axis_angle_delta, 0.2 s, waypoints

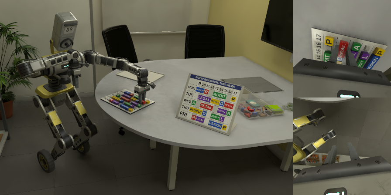R 329 -98 172, 0 0 -100, 97 -25 0, 35. L 608 246 38, 0 0 -100, -1 -100 0, 23. Base. Camera 1747 -1022 896, -59 68 -44, 74 67 4

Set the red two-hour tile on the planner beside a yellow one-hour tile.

right position: 0.0 0.0 0.0
left position: 0.0 0.0 -1.0; gripper: 0.0
base: 0.0 0.0 0.0
